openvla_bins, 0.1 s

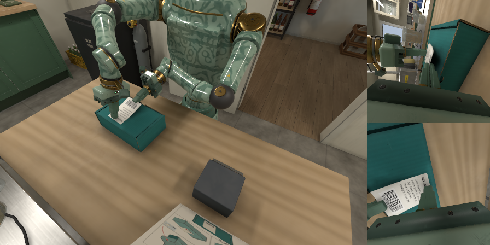R -259 -29 623, -18 78 60, -56 42 -72, 0. L -193 -90 677, -58 74 -33, 13 49 86, 0. Base. Camera 550, 2 -67 -74

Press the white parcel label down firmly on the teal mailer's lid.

128 130 130 128 128 128 0 128 128 128 128 128 128 0 128 128 128
